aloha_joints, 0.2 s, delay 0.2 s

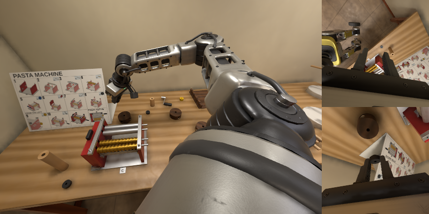R joints 101 61 -108 106 -105 56 38, 525 -267 996, 47 11 -87, -22 98 0, 24. L joints 138 47 -98 98 -53 111 136, 360 215 1267, 0 0 -100, 98 -17 0, 37. Torso joints 445. Base. Head -52 42. Camera 91 -66 1325, 45 -59 -67, -79 -61 0
[2.408, 0.814, -1.715, 1.709, -0.921, 1.942, 2.375, 0.33, 1.767, 1.067, -1.887, 1.856, -1.825, 0.983, 0.663, 0.22, 0.445, 0.000, 0.000, 0.000, -0.915, 0.735]

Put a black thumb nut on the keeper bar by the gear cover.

[2.408, 0.813, -1.715, 1.709, -0.921, 1.942, 2.375, 0.33, 1.793, 1.058, -1.803, 1.973, -1.679, 0.957, 0.397, 0.13, 0.445, 0.000, 0.000, 0.000, -0.913, 0.735]
